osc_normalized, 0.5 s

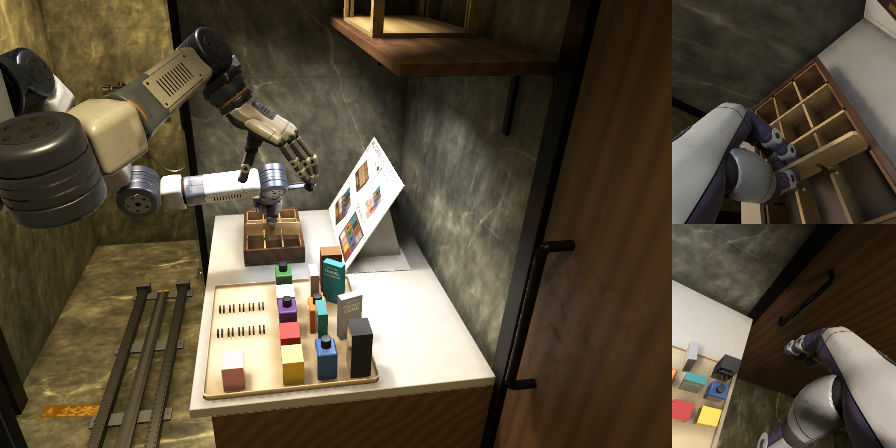R 587 91 447, 0 0 -100, 100 0 0, 96, tips 15 -12 123, 21 106 124, 4 106 125, -13 107 122, -28 104 102. L 471 575 99, -8 7 -99, 29 -95 -9, 0, tips 15 -38 125, 24 -52 126, 6 -54 126, -10 -41 59, -22 -41 53. Base. Camera 743 -685 772, -6 88 -47, 100 8 1

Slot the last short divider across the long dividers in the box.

[0.000, 0.000, 0.000, 0.000, 0.000, 0.000, -1.00, 0.000, 0.000, 0.000, 0.000, 0.000, 0.000, 0.000, 0.000, 0.000, 0.000, 0.000, 0.000, 0.000, 0.000, 0.000, -0.002, 0.000, -0.044, -0.006, 0.019, 0.016, 1.00, 0.000, 0.000, 0.000, 0.000, 0.000, 0.000, 0.000, 0.000, 0.000, 0.000, 0.000, 0.000, 0.000, 0.000, 0.000, 0.000, 0.000, 0.000]
